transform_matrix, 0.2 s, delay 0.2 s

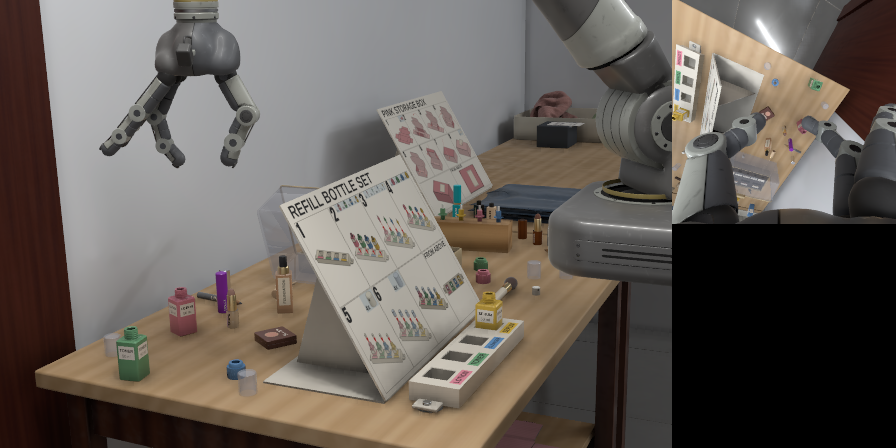R 599 316 336, 2 1 -100, 92 38 2, 49, tips 0 -37 176, 30 122 160, 0 35 178, -30 124 157. Base. Camera -183 1381 543, 46 -85 -24, -88 -47 -3
matrix: -0.381 0.924 0.022 0.599 0.925 0.381 0.010 0.316 0.001 0.024 -1.000 0.336; gripper: 0.049; thumb: 0.000 -0.037 0.176; index: 0.030 0.122 0.160; middle: 0.000 0.035 0.178; ring: -0.030 0.124 0.157
base: 0.000 0.000 0.000

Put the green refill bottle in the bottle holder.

matrix: -0.802 0.597 0.016 0.652 0.597 0.802 0.022 0.336 0.000 0.027 -1.000 0.284; gripper: 0.050; thumb: 0.000 -0.038 0.175; index: 0.030 0.125 0.156
